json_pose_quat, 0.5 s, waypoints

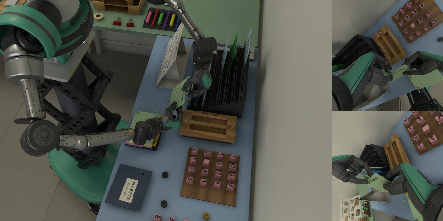R 461 -70 148, -7 100 -5, 77 2 -64, 0, tips 15 39 124, 24 53 125, 6 54 125, -10 42 56, -22 41 51. L 495 -26 195, -63 -5 -77, -77 -7 63, 15, tips 15 -32 125, 24 -62 126, 7 -62 126, -10 -39 63, -22 -39 57. Base. Camera 630 -882 1184, -15 59 -79, 97 25 0
{"right": {"position": [0.461, -0.070, 0.148], "rotation": [0.635, -0.645, -0.331, -0.268], "gripper": 0.000, "thumb": [0.015, 0.039, 0.124], "index": [0.024, 0.053, 0.125], "middle": [0.006, 0.054, 0.125], "ring": [-0.010, 0.042, 0.056], "little": [-0.022, 0.041, 0.051]}, "left": {"position": [0.495, -0.026, 0.195], "rotation": [0.247, 0.695, -0.636, -0.228], "gripper": 0.015, "thumb": [0.015, -0.032, 0.125], "index": [0.024, -0.062, 0.126], "middle": [0.007, -0.062, 0.126], "ring": [-0.010, -0.039, 0.063], "little": [-0.022, -0.039, 0.057]}, "base": [0.000, 0.000, 0.000]}

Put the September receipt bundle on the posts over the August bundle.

{"right": {"position": [0.434, -0.088, 0.137], "rotation": [0.648, -0.671, -0.283, -0.225], "thumb": [0.016, 0.050, 0.120], "index": [0.023, 0.046, 0.123], "middle": [0.006, 0.049, 0.123], "little": [-0.021, 0.041, 0.051]}, "left": {"position": [0.512, -0.002, 0.207], "rotation": [0.170, 0.714, -0.661, -0.156], "thumb": [0.014, -0.032, 0.125], "index": [0.024, -0.061, 0.126], "ring": [-0.010, -0.040, 0.066], "little": [-0.021, -0.039, 0.059]}}
